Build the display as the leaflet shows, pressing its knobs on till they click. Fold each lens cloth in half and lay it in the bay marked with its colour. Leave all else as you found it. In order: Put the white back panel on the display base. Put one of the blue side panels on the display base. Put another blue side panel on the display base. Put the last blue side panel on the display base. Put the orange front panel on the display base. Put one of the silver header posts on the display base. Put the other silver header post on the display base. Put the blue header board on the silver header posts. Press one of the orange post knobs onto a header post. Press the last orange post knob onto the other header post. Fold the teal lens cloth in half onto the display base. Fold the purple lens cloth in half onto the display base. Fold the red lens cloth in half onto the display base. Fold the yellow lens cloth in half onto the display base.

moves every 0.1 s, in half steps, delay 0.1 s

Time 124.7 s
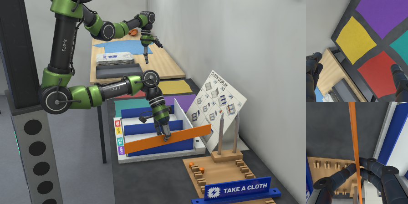C524 R508658512513598512457495590000t500492645i512508646m488508646e414601485 L498628719534587537442550436126t500575645i512426647m488426647e433576645

R481500559502460502500t500520489i500481490m500481490
R479500559502460500500
R477500561502462500500
R475500561502462500500
R473502561500460500500
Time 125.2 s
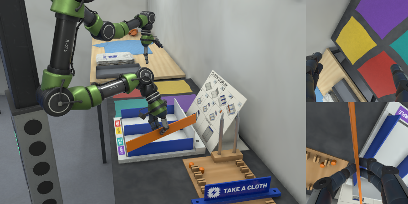C524 R504658525509598516433494574000t500492645i512508646m488508646e416600479 L498628719534587537442550436126t500575645i512426647m488426647e433576645

R471502559500460500500
R469504559500460500500
R465504560502460500500
R461506560502460500500
R457508560502460500500
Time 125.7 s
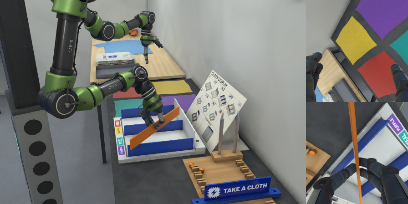C524 R498658538504598517415495553000t500492645i512508646m488508646e420600475 L498628719534587537442550436126t500575645i512426647m488426647e433576645

R452508558502462502500
R450510558502462502500
R449510560502460502500
R445512560500460500500
R441512561502460500500
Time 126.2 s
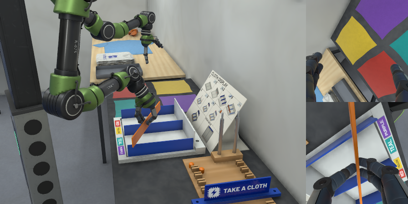C524 R488661551499598518404494527000t500492645i512508646m488508646e426601472 L498628719534587537442550436126t500575645i512426647m488426647e433576645

R435514561502462500500
R429516561502462502500
R424518559500466502500
R420518555500470502500
R418522552502474504500
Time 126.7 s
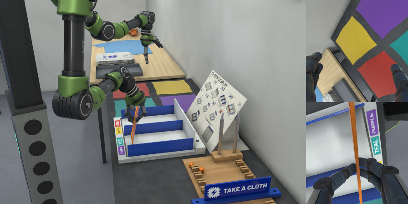C524 R474664564494598517400494499000t500492645i512508646m488508646e434602472 L498628719534587537442550436126t500575645i512426647m488426647e433576645

R418528546502476504500
R432548539502482504500
R449564528500486502500
R473576515500492502500
R488576507
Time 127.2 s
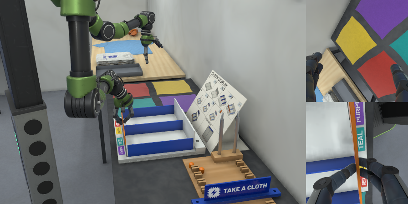C524 R459672573490598516402493484000t500492645i512508646m488508646e440603476 L498628719534587537442550436126t500575645i512426647m488426647e433576645

R498566500
R502552500
R502530498
hold
hold
